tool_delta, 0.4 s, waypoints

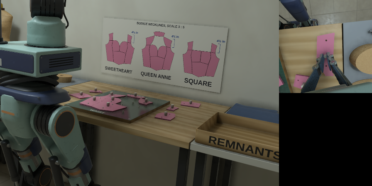R -423 384 1552, 0 100 0, -95 0 32, 12. Base. Camera 417, 2 23 97, 100 -7 0

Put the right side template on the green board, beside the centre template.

R500496469500500500488 B500500500
